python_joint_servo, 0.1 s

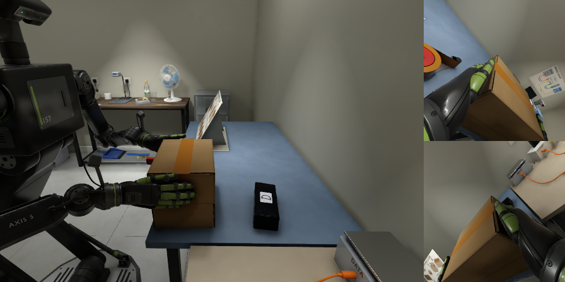R joints 6 48 -33 120 -3 -16 141, 472 -117 161, 37 93 -7, 92 -37 -14, 28, tips 55 104 75, 26 140 101, 4 153 102, -18 145 97, -39 120 89. L joints -1 27 -30 125 -9 -31 126, 457 54 164, 48 -88 -6, -86 -48 15, 28, tips 56 -104 74, 26 -140 101, 4 -153 102, -18 -145 97, -39 -120 89. Torso joints 431. Base. Camera 630 -685 498, -4 93 -37, 100 4 0
right.servo_j([0.103, 0.846, -0.571, 2.092, -0.061, -0.283, 2.456])
right.gripper.move(0.028)
right.move_thumb(0.055, 0.104, 0.075)
right.move_index(0.026, 0.140, 0.101)
right.move_middle(0.004, 0.153, 0.102)
right.move_ring(-0.018, 0.145, 0.097)
right.move_little(-0.039, 0.120, 0.089)
left.servo_j([-0.022, 0.471, -0.516, 2.188, -0.162, -0.542, 2.206])
left.gripper.move(0.028)
left.move_thumb(0.056, -0.104, 0.074)
left.move_index(0.026, -0.140, 0.101)
left.move_middle(0.004, -0.153, 0.102)
left.move_ring(-0.018, -0.145, 0.097)
left.move_little(-0.039, -0.120, 0.089)
torso.move(0.431)
base.move(0.000, 0.000, 0.000)

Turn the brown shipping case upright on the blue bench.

right.servo_j([0.118, 0.814, -0.594, 2.103, -0.063, -0.323, 2.437])
right.move_thumb(0.056, 0.104, 0.074)
right.move_index(0.027, 0.143, 0.097)
right.move_little(-0.040, 0.122, 0.086)
left.servo_j([-0.010, 0.429, -0.537, 2.177, -0.180, -0.562, 2.188])
left.gripper.move(0.029)
left.move_thumb(0.056, -0.104, 0.075)
left.move_index(0.026, -0.142, 0.097)
left.move_little(-0.039, -0.121, 0.087)
